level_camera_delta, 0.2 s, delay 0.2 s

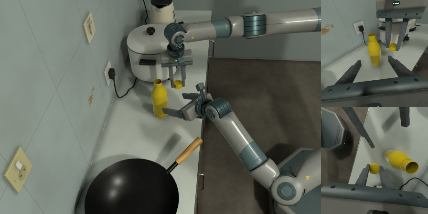R 0 1012 1080, 0 100 0, -100 0 -5, 37. L -15 1007 956, -58 50 64, 74 0 68, 104. Camera 1150, -6 73 68, 100 8 0

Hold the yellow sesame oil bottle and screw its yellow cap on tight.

R500462500500461500489 L443544565500500500500
